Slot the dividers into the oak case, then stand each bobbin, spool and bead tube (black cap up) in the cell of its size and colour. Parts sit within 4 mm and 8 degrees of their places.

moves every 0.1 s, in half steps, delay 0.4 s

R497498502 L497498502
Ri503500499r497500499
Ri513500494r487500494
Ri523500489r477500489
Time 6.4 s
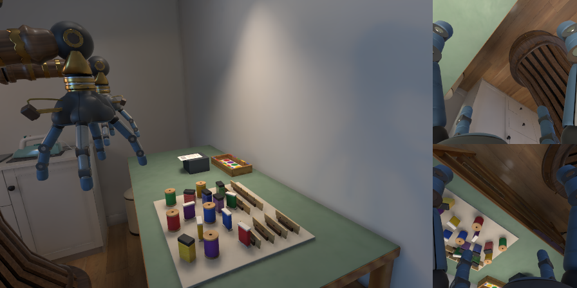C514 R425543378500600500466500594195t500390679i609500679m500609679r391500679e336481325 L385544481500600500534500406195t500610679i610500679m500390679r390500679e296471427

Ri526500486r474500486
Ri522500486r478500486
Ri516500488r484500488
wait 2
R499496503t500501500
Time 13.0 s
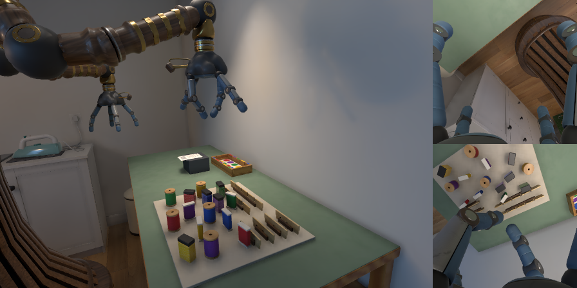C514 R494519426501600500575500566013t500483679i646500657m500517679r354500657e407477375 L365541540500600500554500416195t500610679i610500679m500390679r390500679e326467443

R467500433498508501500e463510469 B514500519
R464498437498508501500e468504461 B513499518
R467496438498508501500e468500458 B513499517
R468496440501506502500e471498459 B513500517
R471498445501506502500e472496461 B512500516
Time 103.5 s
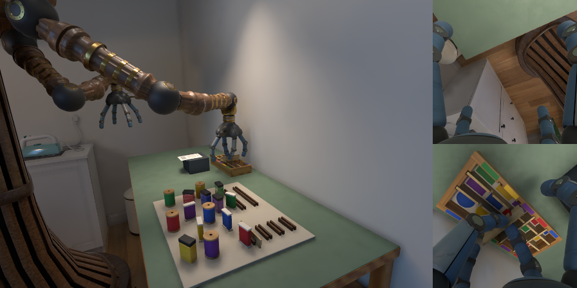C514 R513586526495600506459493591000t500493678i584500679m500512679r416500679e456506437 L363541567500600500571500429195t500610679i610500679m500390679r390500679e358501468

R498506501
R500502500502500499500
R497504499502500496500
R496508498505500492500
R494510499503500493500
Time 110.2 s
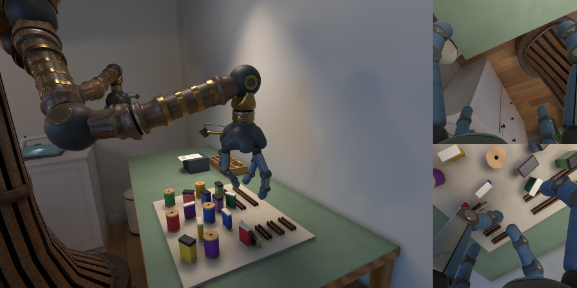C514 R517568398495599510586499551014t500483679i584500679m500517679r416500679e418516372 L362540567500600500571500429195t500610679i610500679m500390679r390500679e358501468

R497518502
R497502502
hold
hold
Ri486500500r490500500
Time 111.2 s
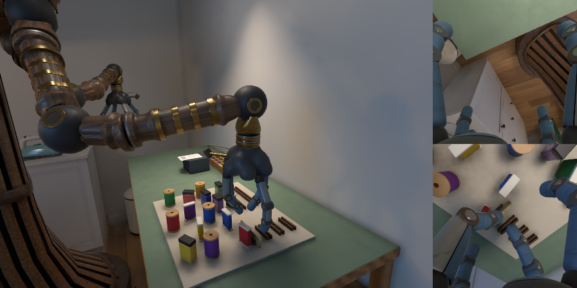C514 R517580388495599509591500542014t500483679i578500679m500517679r411500679e416518373 L362541567500600500571500429195t500610679i610500679m500390679r390500679e358501468

Rr484500494
Rr484500493
Rr487500494
Rr489500495
Rr492500496
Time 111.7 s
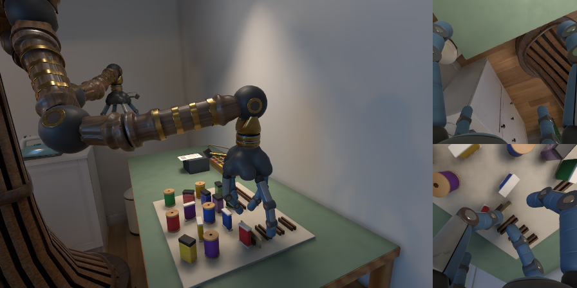C514 R517580388495599509591500542014t500483679i557500679m500517679r384500672e416518373 L362541567500600500571500429195t500610679i610500679m500390679r390500679e358501468

Rr493500497
Rr494500497
Rr494500497
Rr495500497
hold
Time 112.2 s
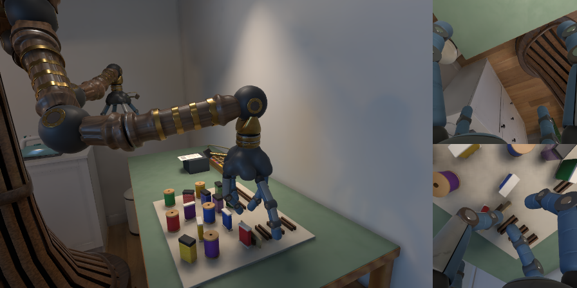C514 R517580388495599509591500542014t500483679i555500679m500517679r368500665e416518373 L362541567500600500571500429195t500610679i610500679m500390679r390500679e358501468

hold
R497510499
R497522499
R496532500
R497536502
R498536501
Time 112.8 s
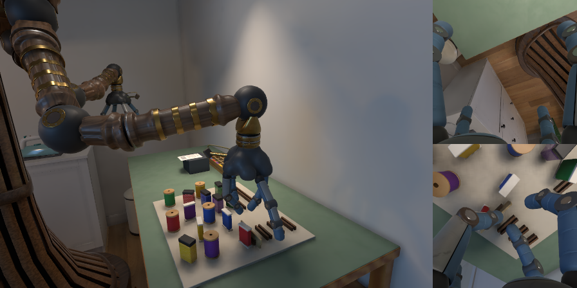C514 R517581388496599509591500542014t500483679i555500679m500517679r360500661e416518373 L362541567500600500571500429195t500610679i610500679m500390679r390500679e358501468

R497530499
R497524499
R496520500
hold
R497500499
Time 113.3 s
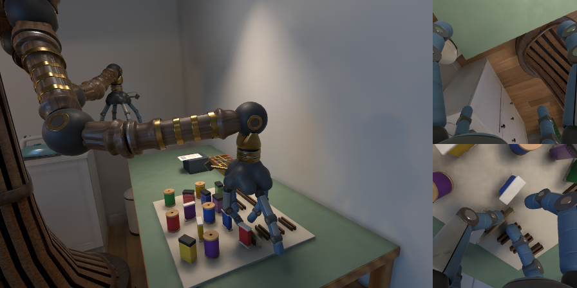C514 R517590388495599509591500542014t500483679i555500679m500517679r360500661e416520375 L363541567500600500571500429195t500610679i610500679m500390679r390500679e358501468

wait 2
Rt500504500m500497500
R498498501
Rt500504499
Rt500505499m500497499
Rt500505499m500496499
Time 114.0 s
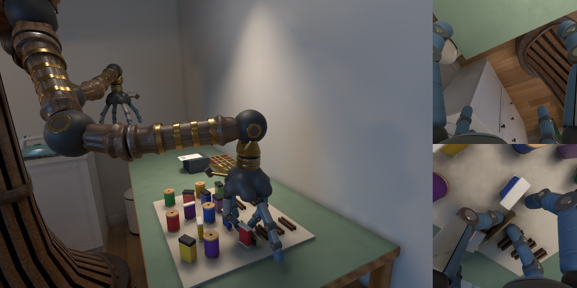C514 R517594388495599509591500542014t500483679i555500679m500517679r360500661e416521377 L362541567500600500571500429195t500610679i610500679m500390679r390500679e358501468

Rt500505499m500496499
Rt500505498m500496499
Rt500507497m500495498
Rt500508496m500494497
Rt500509495
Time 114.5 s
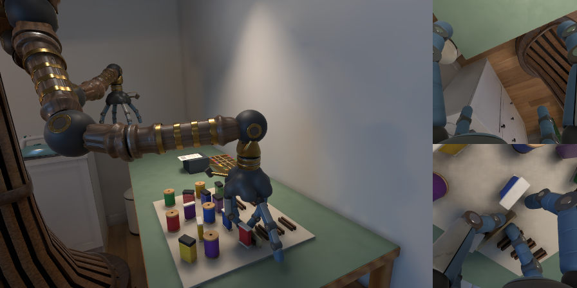C514 R517594389495599509591500542004t500489678i555500679m500513679r360500661e416521377 L363541567500600500571500429195t500610679i610500679m500390679r390500679e358501468

Rt500510494
Rm501494497
R497496499
R498488501e505492492
R498476501
R498464501
R498454501
R497448499
R497444499
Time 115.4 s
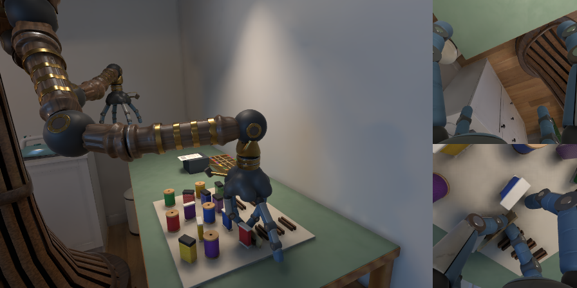C514 R517594388495599509591500542000t500493678i555500679m500512679r360500661e416521376 L363541567500600500571500429195t500610679i610500679m500390679r390500679e358501468

R497442499
R497442502500502500500e510482486
R497442521500508500500
R498444542500516500500
R499460569498524501500
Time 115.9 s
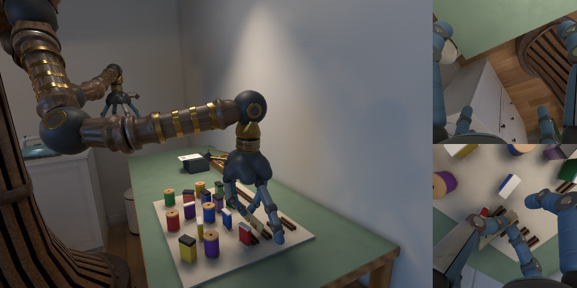C514 R517580389496600509591500542000t500494677i555500679m500513680r360500661e416518373 L362541567500600500571500429195t500610679i610500679m500390679r390500679e358501468

R502476592498532501500
R501490604498536501500
R500496603498536501500e520518546
R501498602500534500500e519514545
R500498600500536500500e520514549
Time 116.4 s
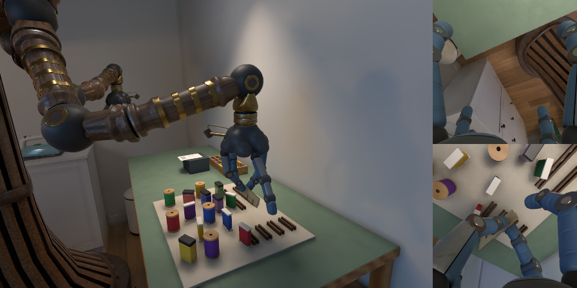C514 R517567397497600509595500531000t500494677i555500679m500513680r360500661e418518374 L362540567500600500571500429195t500610679i610500679m500390679r390500679e358501468

R501498602499536498500e520514554
R501500602499536498500e522514552
R500498603500536500500
R498498601500534500500
R500498600501534497500
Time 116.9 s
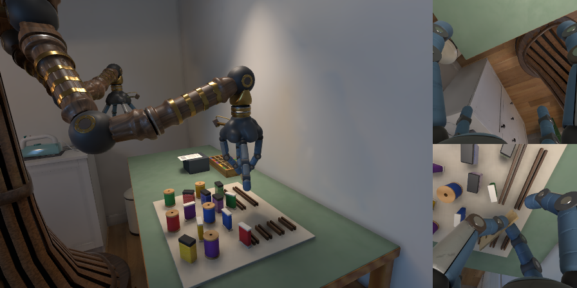C514 R518566426499600508600501496000t500494677i555500679m500513680r360500661e423523388 L363540567500600500571500429195t500610679i610500679m500390679r390500679e358501468

R500498600501536497500
R500496600501536497500e526498555
R501496602501536497500e527494554
R501498602502536499500e527494556
R501498602502536499500e525492560
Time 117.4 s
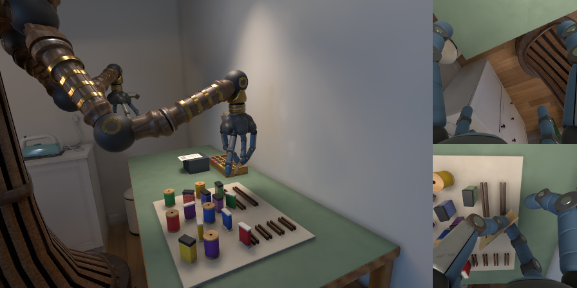C514 R519567454502600506593500463000t500495677i555500679m500513680r360500661e429527403 L363541567500600500571500429195t500610679i610500679m500390679r390500679e358501468

R500496600502536496500e523490561
R500496600502534496500e523488561
R500498600502534496500e524488563
R500502600502536496500e522486567
R501514597503534498500e516486566
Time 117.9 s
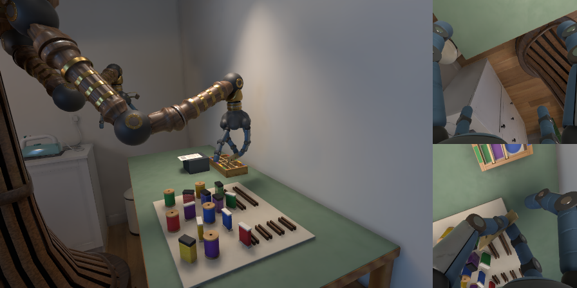C514 R520567482505600505574500433000t500495677i555500679m500513680r360500661e436526419 L363541567500600500571500429195t500610679i610500679m500390679r390500679e358501468

R500530588503530498500e511488562
R498550556502520496500e498500542
R496562524502510496500e489508519
R498554504e490510507
R498540497
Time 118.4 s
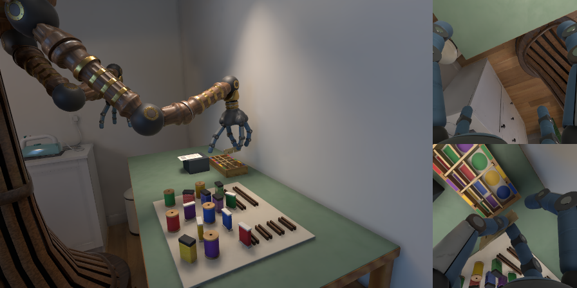C514 R521569512508600504545500411000t500495677i555500679m500513680r360500661e442521440 L363541567500600500571500429195t500610679i610500679m500390679r390500679e358501468

R498520497
hold
hold
hold
R497498502496500500500
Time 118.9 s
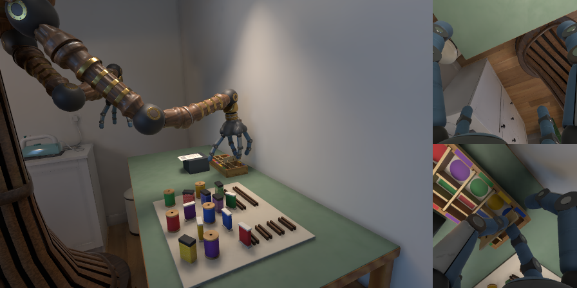C514 R521582518509599504538500407000t500495677i555500679m500513680r360500661e440523443 L363540567500600500571500429195t500610679i610500679m500390679r390500679e358501468

R497498502491500501500
R496496505487502499500
R494494506483504496500
R494496506482504497500
R496496505483502499500
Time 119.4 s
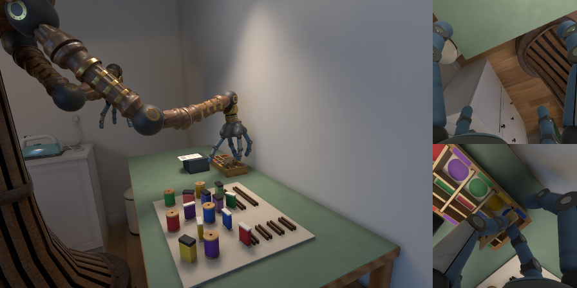C514 R521583518509600503538499408000t500495677i555500679m500513680r360500661e440523443 L362540567500600500571500429195t500610679i610500679m500390679r390500679e358501468

R496496505484502498500
R495498503487502499500
hold
R497496499
hold
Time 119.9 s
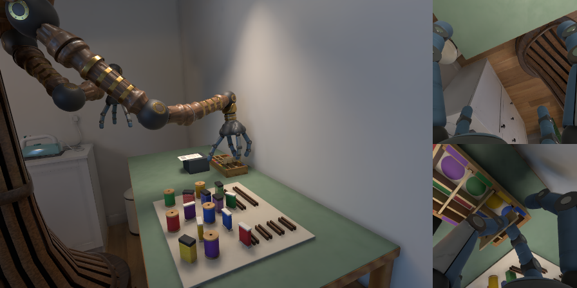C514 R521583518510599488536485408000t500495677i555500679m500513680r360500661e443519450 L362541567500600500571500429195t500610679i610500679m500390679r390500679e358501468

hold
R496510500502500496500
R494522499505500492500
R494524499505500492500
R496520498
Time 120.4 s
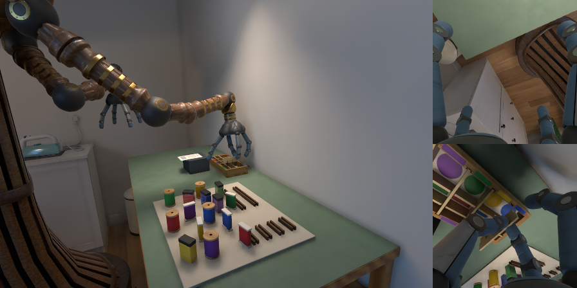C514 R521583518511598483535480408000t500495677i555500679m500513680r360500661e444518452 L362540567500600500571500429195t500610679i610500679m500390679r390500679e358501468

R496518498
R497514499
R496506500
R494502499
R496504498499500503500
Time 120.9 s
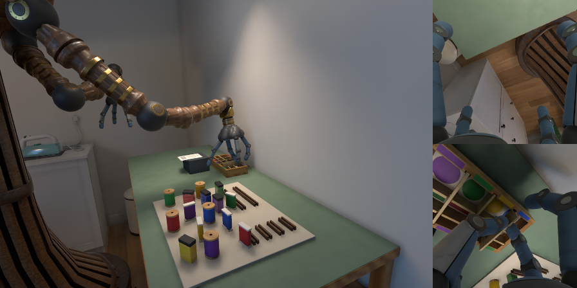C514 R520589518515598485534481408000t500495677i555500679m500513680r360500661e440521450 L362540567500600500571500429195t500610679i610500679m500390679r390500679e358501468

R498510501497500507500
R501510502497500507500
R499506503
hold
R497498499500500500500
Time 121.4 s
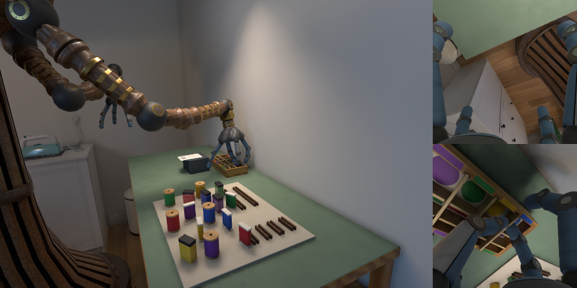C514 R520592518513598485534481408000t500495677i555500679m501514680r360500661e440522451 L362540567500600500571500429195t500610679i610500679m500390679r390500679e358501468

hold
hold
Rt500496500m500503500
hold
hold
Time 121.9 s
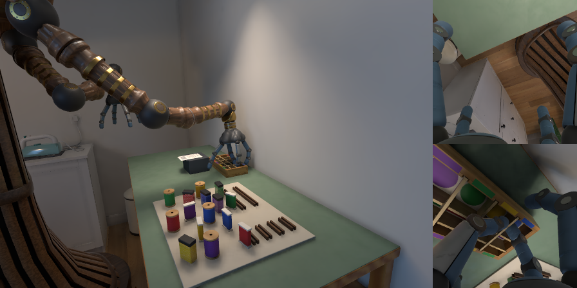C514 R520593519511598484535481408000t500495677i555500679m501514680r360500661e442520453 L362540567500600500571500429195t500610679i610500679m500390679r390500679e358501468

Rt500496501m500503500
Rt500495502
Rt500495502m500503500
Rm499503500
Rt500498501
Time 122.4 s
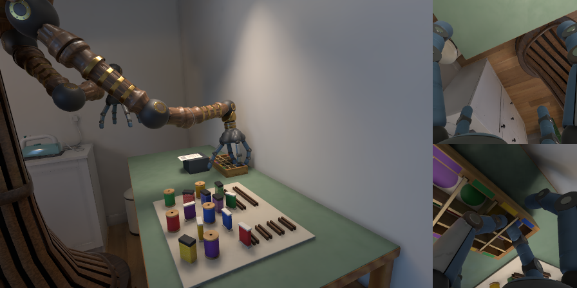C514 R520593519511598484535481408005t500491676i555500679m501516680r360500661e442519453 L363541567500600500571500429195t500610679i610500679m500390679r390500679e358501468

Rm499503500
Rm500503500
hold
hold
R496486498m500500499
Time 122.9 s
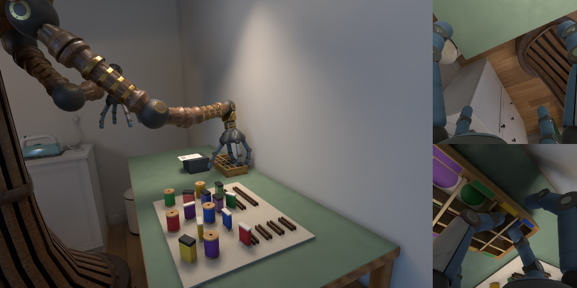C514 R520593519511598484535481408014t500486679i555500679m500520680r360500661e442519453 L362541567500600500571500429195t500610679i610500679m500390679r390500679e358501468

R494474499e509490496
R492462498e512490492
R491452497
R488448493
R485448488501500502500
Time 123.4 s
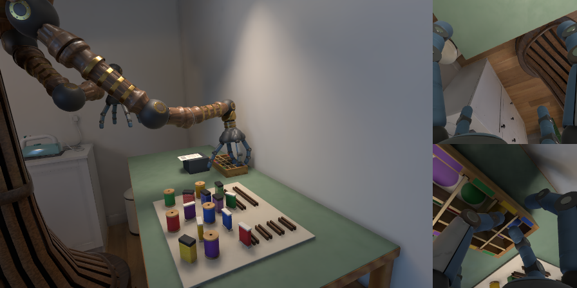C514 R520591518511598484535481408017t500486679i555500679m500522679r360500661e442519452 L363540567500600500571500429195t500610679i610500679m500390679r390500679e358501468

R478454466503498505500
R474462441507498507500
R471472421513498509500
R470482412514498510500e467532433
R471488414512498511500e469526441
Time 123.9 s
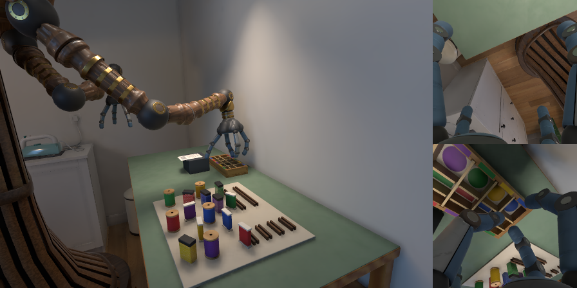C514 R518579516511598485535482408017t500485679i555500679m500522679r360500661e442520449 L362541567500600500571500429195t500610679i610500679m500390679r390500679e358501468

R473490425511498510500e471522455
R480492446507498507500
R486494464503498505500
R491498482
hold
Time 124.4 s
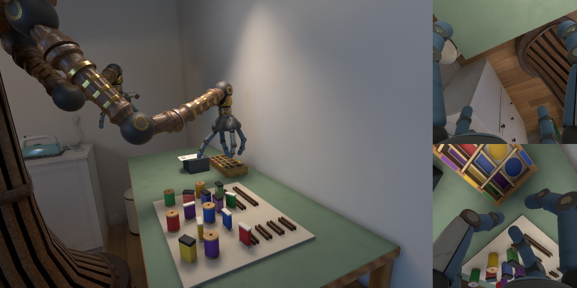C514 R510573495503600497539496408017t500485679i555500679m500522679r360500661e433529432 L362540567500600500571500429195t500610679i610500679m500390679r390500679e358501468

hold
hold
Re510492493
Re518486479
Re524480470
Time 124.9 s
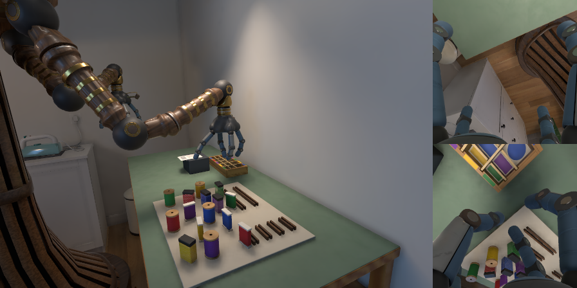C514 R508573489500600500540500408017t500485679i555500679m500522679r360500661e429532427 L363541567500600500571500429195t500610679i610500679m500390679r390500679e358501468

Re524476468
Re527474468
R498496501e527474468
Re527472468
R497496499e527468468
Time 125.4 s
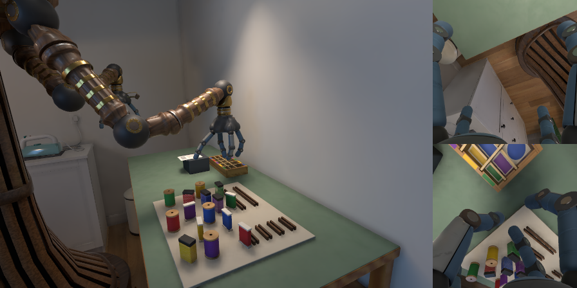C514 R508573489500600499540499408017t500485679i555500679m500522679r360500661e431530423 L363540567500600500571500429195t500610679i610500679m500390679r390500679e358501468

Re527466468
Re528464470
Re529462472
Re529460472
Re530458473
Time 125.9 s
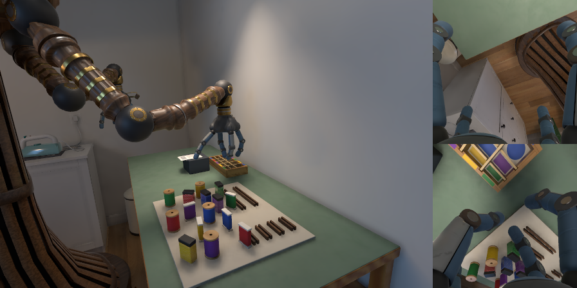C514 R508573489501600499539499408017t500485679i555500679m500522679r360500661e440521412 L362540567500600500571500429195t500610679i610500679m500390679r390500679e358501468

Re531456475
Re531454478
Re529452479
Re529450482
Re529448486
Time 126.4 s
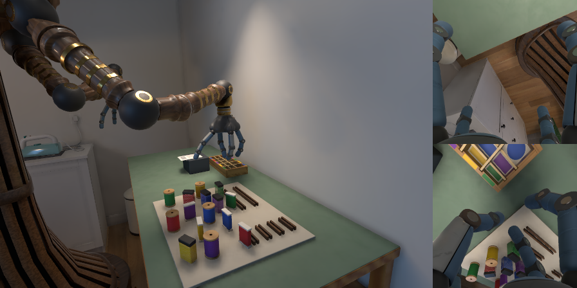C514 R508573489500600499539499408017t500485679i555500679m500522679r360500661e447510404 L363541567500600500571500429195t500610679i610500679m500390679r390500679e358501468

Re530446488
Re528446489
Re528444492
Re528442496
Re528442499
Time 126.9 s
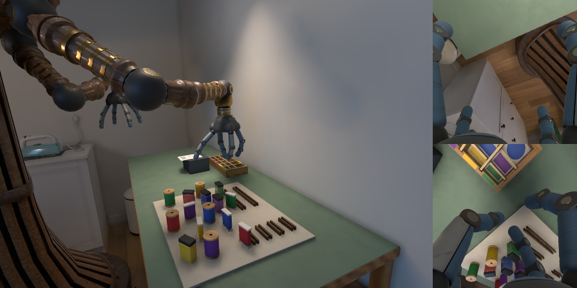C514 R508573489500600499539499408017t500485679i555500679m500522679r360500661e455495399 L362541567500600500571500429195t500610679i610500679m500390679r390500679e358501468

Re525444503
Re524442504
Re523442506
R497498499501500502500e523444514
Re521442515
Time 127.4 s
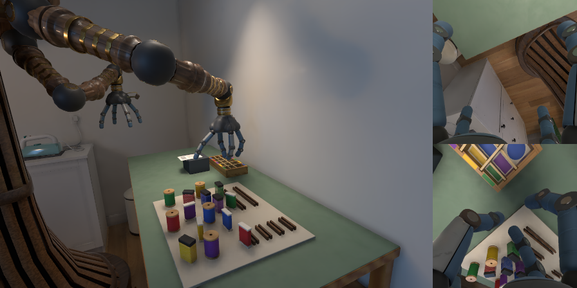C514 R508573489500600499540499408017t500485679i555500679m500522679r360500661e462483397 L363541567500600500571500429195t500610679i610500679m500390679r390500679e358501468

R495494496t500493500i559500497r494500497e515450509
R490486485i590500479e505468492
R484482468502500499500i574500483
R473484444502498499500i536500483
R466490425502496499500i515500489e472490430
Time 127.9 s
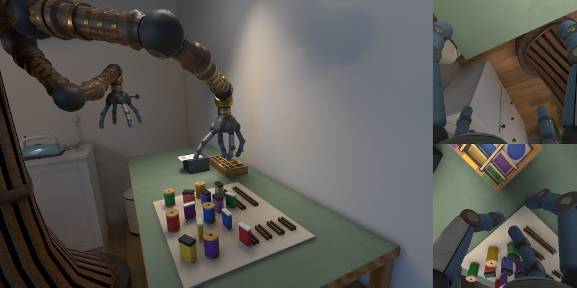C514 R508573488500600499539499408017t500485679i556500680m500522679r360500661e468466399 L363541567500600500571500429195t500610679i610500679m500390679r390500679e358501468

R461494413502496499500i506500495e465488423
R459496410502496499500i506500495e459488422
R458498408499496498500i505500496e456488424
R459498410499496498500i503500497e451488424
R459498410502496499500e446482423
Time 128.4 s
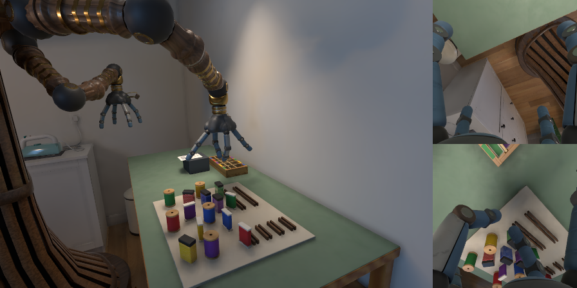C514 R502570474501600501541500409024t500479679i639500664m500522679r354500658e465459387 L363540567500600500571500429195t500610679i610500679m500390679r390500679e358501468

R459498407502496499500i502500498
R458498408500496500500i504500496
R458498408500496500500e436482434
R459498410499496498500e444460443
R459498410501496497500e442454447
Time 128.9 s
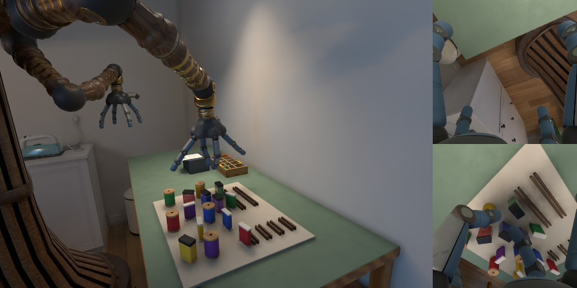C514 R491569449504600502545500411024t500479679i643500660m500522679r354500658e451455364 L363540567500600500571500429195t500610679i610500679m500390679r390500679e358501468

R459502410502496499500e445452455
R461510413500496500500e459448469
R468526428499496498500e482454488
R477538450e500474500
R488538477e508502505
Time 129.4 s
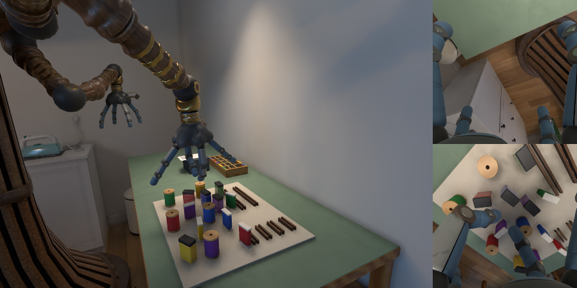C514 R481570424505600503549500413024t500479679i643500660m500522679r354500658e433446346 L363540567500600500571500429195t500610679i610500679m500390679r390500679e359501468

R497528495
R497512502
hold
R496498500500500500500
hold
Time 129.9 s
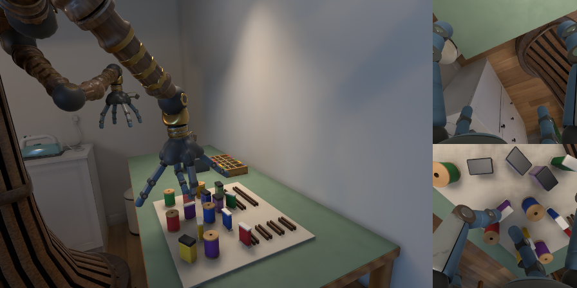C514 R475579410506600503551500414024t500479679i643500660m500522679r354500658e428439342 L363541567500600500571500429195t500610679i610500679m500390679r390500679e358501468

R496502498500502500500
R490508495500506500500
R486516493500508500500
R490522495
R496526498
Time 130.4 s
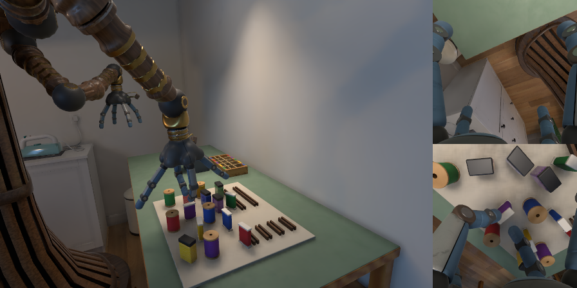C514 R475579410506600503550500413024t500479679i643500660m500522679r354500658e428440342 L362541567500600500571500429195t500610679i610500679m500390679r390500679e358501468

R497526499
R497520502e505518504
Re505508504
hold
hold
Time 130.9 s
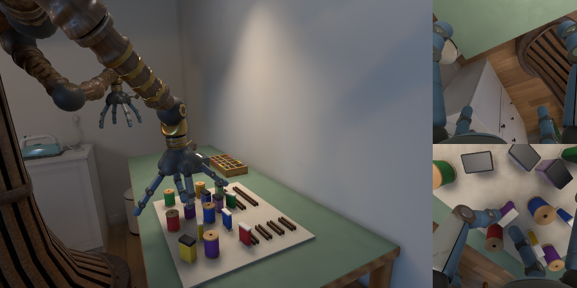C514 R473585409506600503547500412024t500479679i643500660m500522679r354500658e427445341 L362540567500600500571500429195t500610679i610500679m500390679r390500679e358501468

hold
Rt500505500i503500497m500496500
Rm500495500
Rt500505500m500495500
R497498499t500505500m500494500
Rt500505500m500495500
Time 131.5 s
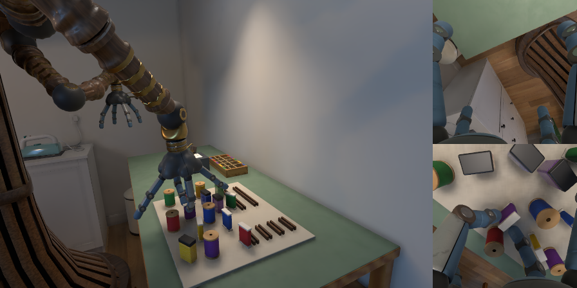C514 R473587409506600503547500412022t500479679i643500660m500522679r354500658e427447342 L362541567500600500571500429195t500610679i610500679m500390679r390500679e358501468

Rt500501500m500497500
Rt500503498i503500497m500495497r502500501
Rt500504496i499500501m500492494r508500506
R497494499i496500503m500493495
R498478501t500507497i495500504m500492496r507500505
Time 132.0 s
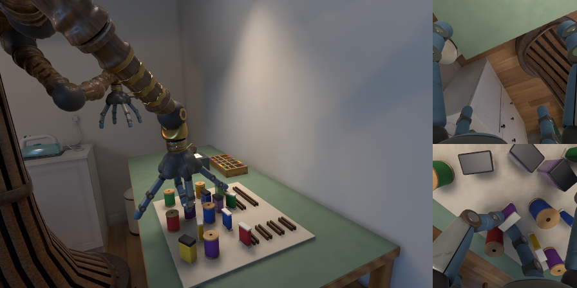C514 R473587409506600503547500412011t500485680i642500661m500517680r354500658e427447342 L362541567500600500571500429195t500610679i610500679m500390679r390500679e358501468

R498462501t500506498i495500504r506500505e503470501
R497450499i494500504r506500504e502458499
R496444500r506500504e497458499
R497442499i497500502r507500505e492454495
R497444499i495500503e493452497
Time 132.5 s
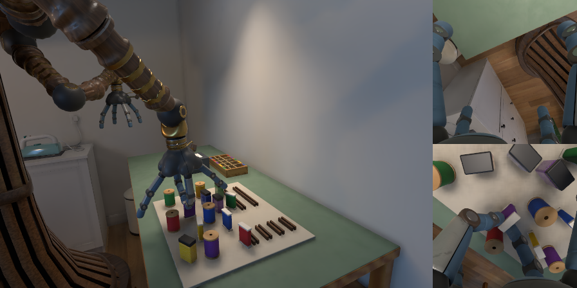C514 R473583409506600503547500412010t500486679i637500665m500516679r363500664e427443341 L363541567500600500571500429195t500610679i610500679m500390679r390500679e358501468

R497442502i495500503r505500503e507438510
R503444515500494500500r506500504e528424529
R510448546499484503500i496500502e546440542
R519460574499474506500i496500502r503500502e562468553
R522478590500468507500e571492559
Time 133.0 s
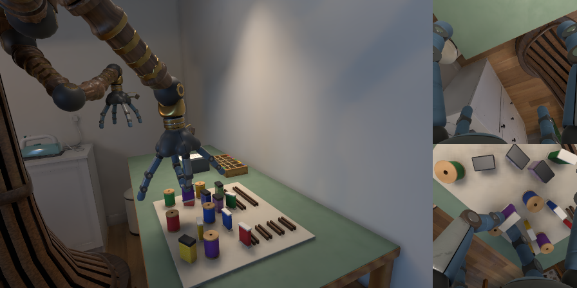C514 R473568409506600503547500412010t500486679i629500670m500516679r372500670e426429341 L362540567500600500571500429195t500610679i610500679m500390679r390500679e358501468

R524490596500466507500e569520555
R522496597502464506500e562536553
R522496597500464504500e563530561
R522498597502466503500e563526569
R525498598503466505500e561524573
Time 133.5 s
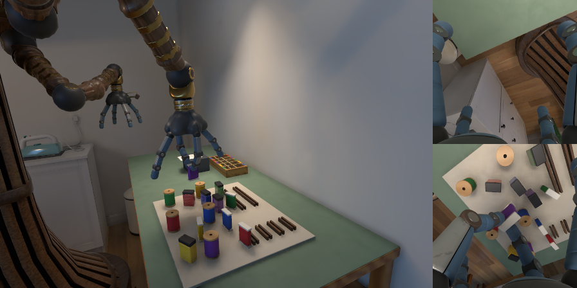C514 R478560428501600503567502426010t500486679i625500673m500516679r376500673e442421355 L363541567500600500571500429195t500610679i610500679m500390679r390500679e358501468

R524498596503464505500
R522498597503464505500
R522498597503466505500
R524498596505466504500e543532574
R524498596505466504500e540528581
